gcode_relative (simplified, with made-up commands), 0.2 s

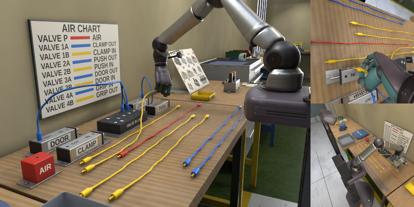R 582 -140 88, 36 -23 -90, -68 60 -42, 2, tips 17 35 106, 19 59 108, 7 45 62, -10 43 56, -22 42 51. Base. Camera 0 1032 366, 46 -86 -24, -89 -47 -2

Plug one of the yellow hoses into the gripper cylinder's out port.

G91 G1 X13.1 Y10.7 Z6.7 A3.8 B-5.2 C-5.3 S0.0
